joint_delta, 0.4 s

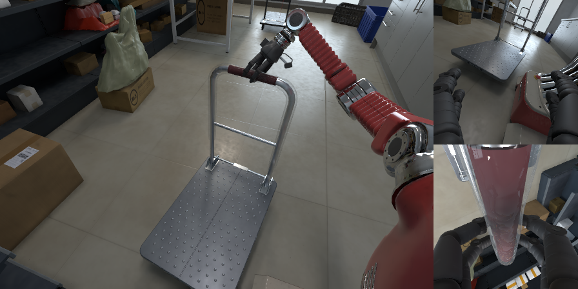R joints 24 70 35 72 86 -97 -98, 497 -697 777, 53 28 -80, 13 91 40, 25, tips 19 -22 145, 18 19 146, -18 24 146, -18 -27 146. L joints 5 24 5 70 106 -87 -12, 356 245 372, 18 -96 -21, -92 -24 30, 126, tips 18 74 147, 18 -74 147, -18 -74 147, -18 74 147. Torso joints 164. Camera 370 125 1199, 21 -68 -70, -95 -32 3

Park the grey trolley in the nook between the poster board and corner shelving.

R361405670749467462686486t500524490i500465481m500461481r500543479 L501500500497500499499500
